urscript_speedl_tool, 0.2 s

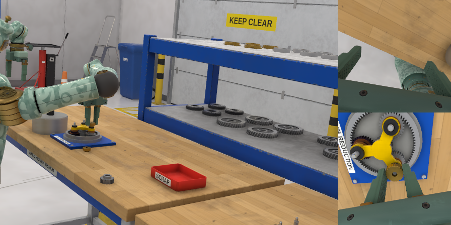R -274 450 1930, 0 100 0, 71 0 70, 28. L -682 339 2258, -1 100 0, 77 1 -64, 110. Base. Camera 537, 2 19 98, 100 -9 0

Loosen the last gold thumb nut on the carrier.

speedl(in_tool([0.002, -0.002, -0.001, 0.00, 0.00, -2.25]), a=5) # right
rq_move(255) # right
speedl(in_tool([0.000, 0.000, 0.000, 0.00, 0.00, 0.00]), a=5) # left
rq_move(0) # left
set_base([0.000, 0.000, 0.00])
